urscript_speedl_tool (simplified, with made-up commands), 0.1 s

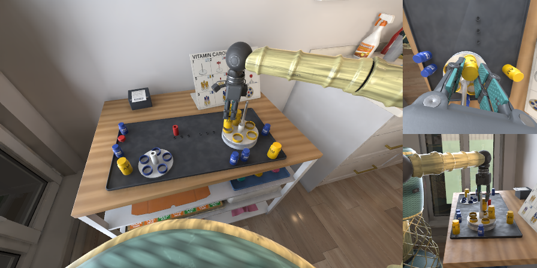R 123 425 545, 0 100 0, 15 0 99, 31. Camera 1372, 0 71 70, 100 0 0

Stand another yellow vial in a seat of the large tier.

speedl(in_tool([-0.012, 0.002, 0.027, -0.04, 0.01, 0.00]), a=5)
rq_move(204)
